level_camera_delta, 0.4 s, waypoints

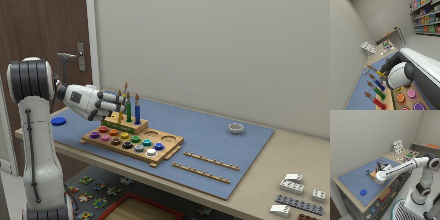R -157 516 1223, 78 40 47, 54 -7 -84, 7, tips 21 51 176, 34 78 178, 9 79 178, -14 60 79, -31 59 72. Base. Camera 677, 0 41 91, 100 -1 0

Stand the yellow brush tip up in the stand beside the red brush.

R436496572523509475493t502517495i498491496m499492496r500500500l501500500 B500500500
